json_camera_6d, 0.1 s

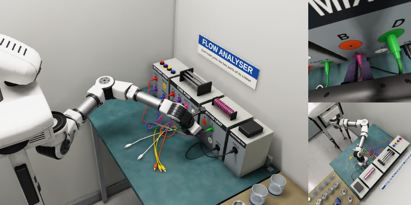R 215 143 1446, 53 46 71, 49 52 -70, 10. Base. Camera 1028, 0 -81 -58
{"arm": {"position": [0.215, 0.143, 1.446], "rotation": [0.688, -0.724, -0.051, 0.493, 0.518, -0.699], "gripper": 0.010}, "base": [0.000, 0.000, 0.000]}

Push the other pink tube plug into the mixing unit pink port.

{"arm": {"position": [0.214, 0.142, 1.445], "rotation": [0.689, -0.724, -0.045, 0.493, 0.512, -0.704], "gripper": 0.023}, "base": [0.000, 0.000, 0.000]}
